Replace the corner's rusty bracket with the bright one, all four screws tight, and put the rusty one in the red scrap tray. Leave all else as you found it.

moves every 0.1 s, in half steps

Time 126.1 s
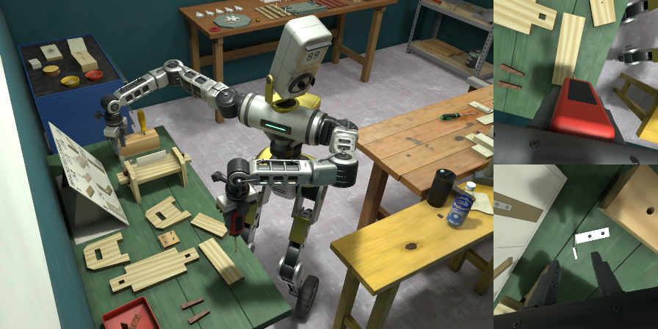C539 R373768602500600500522500598042e428701646 L494740473495600507583500555042e569689478

hold
hold
hold
R501518498501500502488
R501538498
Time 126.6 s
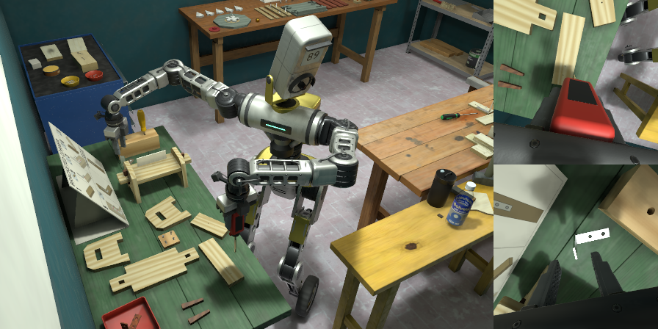C539 R373769602500600500522500598034e428701646 L495740473495600507583500555042e569689478

R501546498
R500542500500502500500
R500540500
R500538500
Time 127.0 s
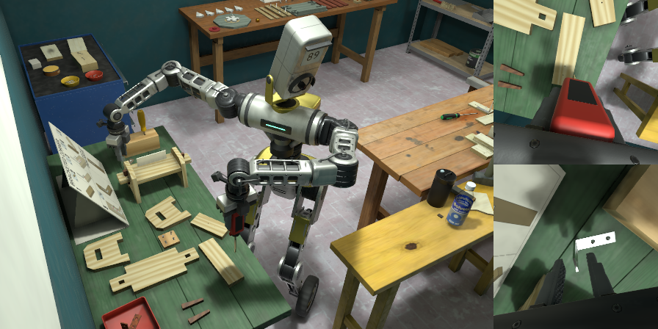C539 R373778602500600500523500597030e427701645 L494740473495600507583500555042e569689478

R500524500
hold
R501500502
R500500500500500500470
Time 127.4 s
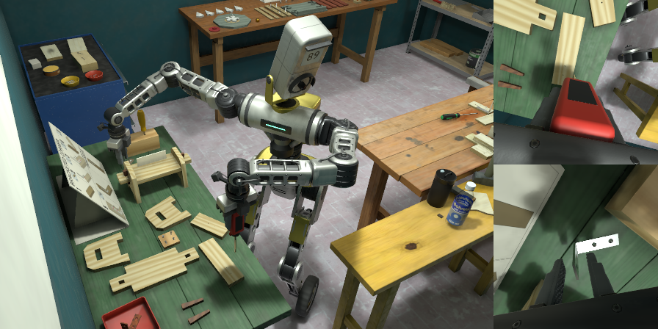C539 R373781602500600500523500597030e426702644 L495740473495600507583500555042e569689478

hold
hold
hold
hold
hold
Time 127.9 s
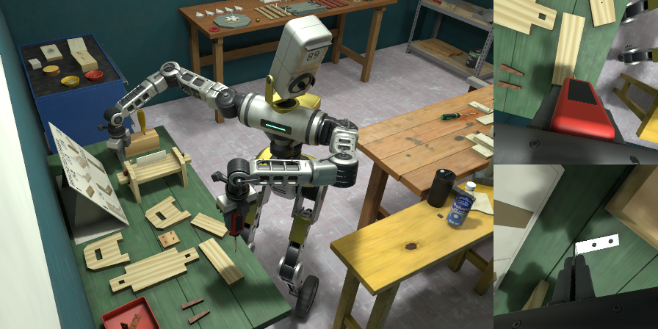C539 R373781602500600500523500597003e426702644 L494740473495600507583500555042e569689478

R500476500
R500448500e512500515
R501418502
R500400500
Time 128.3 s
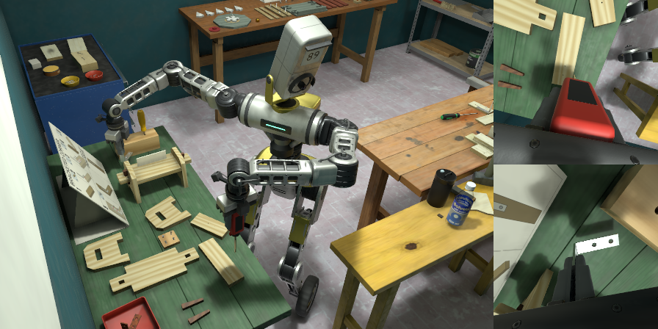C539 R373769602499600500523500597003e428702646 L494740473496600507583500555042e569689478

R500392500
R503394497
R515398488500494500500
R531406475500490500500
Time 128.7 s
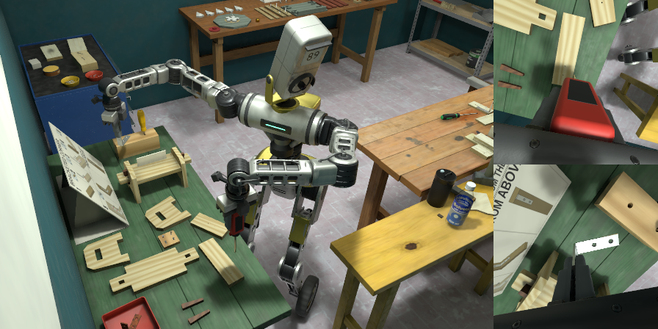C539 R375746600499600500520500598003e429700647 L494740474496600507583500555042e569689478

R551428459502484499500
R568454443501478498500
R580478433499472498500e492510492
R583492430499472498500
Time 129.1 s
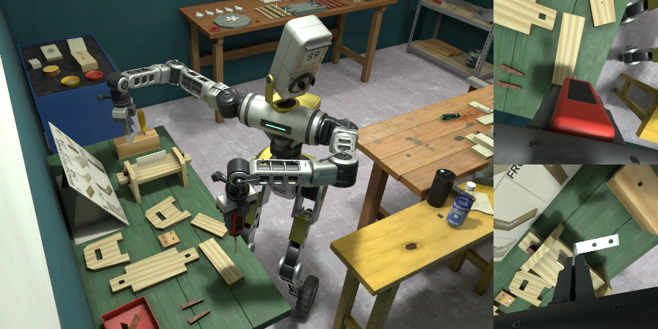C539 R389738588499600501503499600003e428701646 L494740473496600507583500555042e569689478

R585500432499472498500
R585502430499472498500
R585502430500472500500
R585502430499470498500
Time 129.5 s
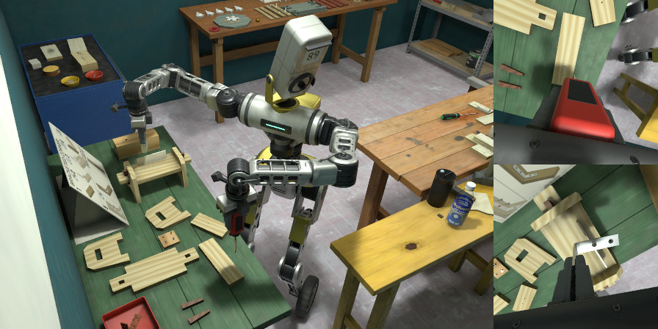C539 R407738573499600501483499599003e425702642 L494740473496600507583500555042e569689478

R583502430499470498500
R583500430499472498500
R585500432500472500500
R585500432500472500500
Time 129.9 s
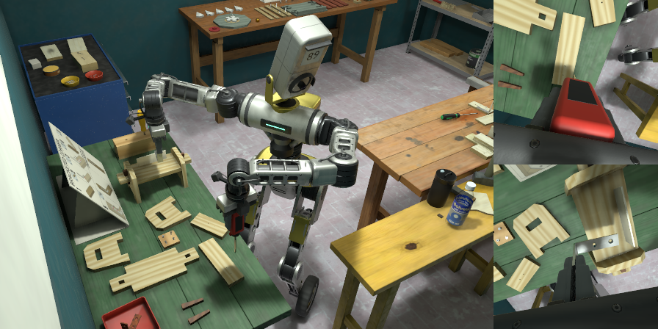C539 R425738559499600501462499593003e417706628 L494740473496600507583500555042e569689478

R583502430499472498500
R583500430499472498500e474516393
R585500432499472498500e483502391
R585500432498472501500e492488390
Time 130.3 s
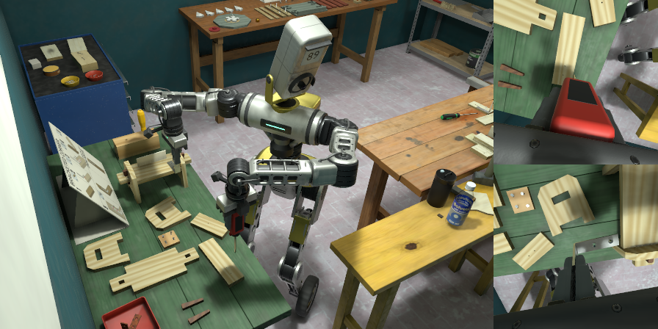C539 R443738544500600501444499583003e411710606 L494740473496600507583500555042e569689478

R585500430500472500500e501476394 Le500500500
R583500430499472498500e508464398
R583500430499472498500e517460400
R583500432498472501500e526458402
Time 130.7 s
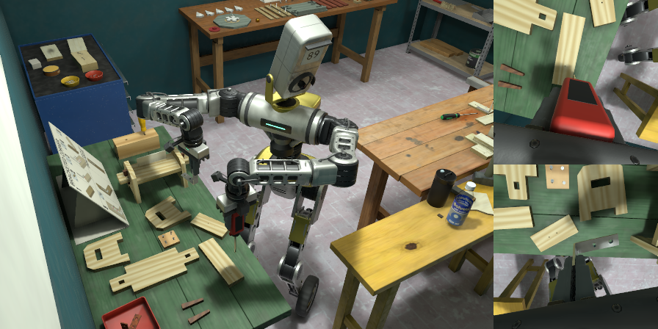C539 R461738529499600501428499570003e413703583 L494740474496600507583500555042e569689478

R583504432498472501500e534470402
R581512433499472498500e541486404
R571534440499476498500
R559554451499480498500
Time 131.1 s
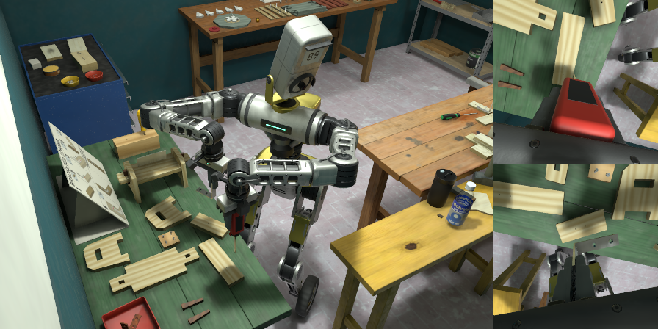C539 R475742517499600501417499556003e421700562 L495740473495600507583500555042e569689478

R539572469499486498500
R520584482498492501500
R506588492
R501590498
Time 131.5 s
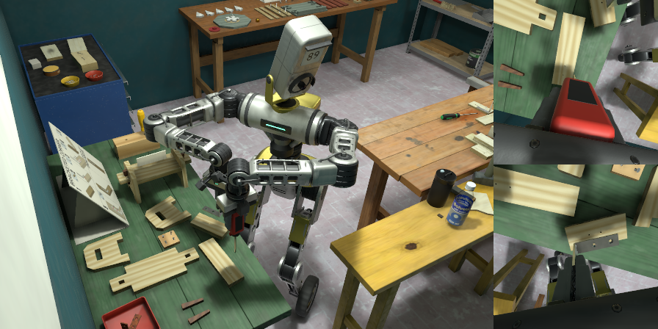C539 R481761512499600500414499550003e425708556 L494740473495600507583500555042e569689478

R501590502
R499584502
R499552502
hold
